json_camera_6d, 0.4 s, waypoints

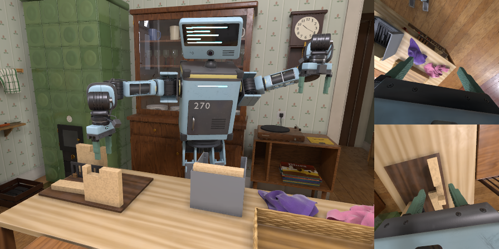R -329 114 881, -1 97 23, -28 22 -94, 58. L 571 -153 1013, -2 97 22, 99 0 11, 110. Base. Camera 543, 2 -97 -22
{"right": {"position": [-0.329, 0.114, 0.881], "rotation": [0.959, 0.075, -0.272, -0.282, 0.215, -0.935], "gripper": 0.058}, "left": {"position": [0.571, -0.153, 1.013], "rotation": [-0.104, -0.226, 0.969, 0.994, -0.003, 0.105], "gripper": 0.110}, "base": [0.000, 0.000, 0.000]}

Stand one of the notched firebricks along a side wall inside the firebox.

{"right": {"position": [-0.334, 0.177, 0.894], "rotation": [0.958, 0.080, -0.276, -0.287, 0.214, -0.934], "gripper": 0.058}, "left": {"position": [0.571, -0.153, 1.013], "rotation": [-0.104, -0.226, 0.969, 0.994, -0.004, 0.105], "gripper": 0.110}, "base": [0.000, 0.000, 0.000]}
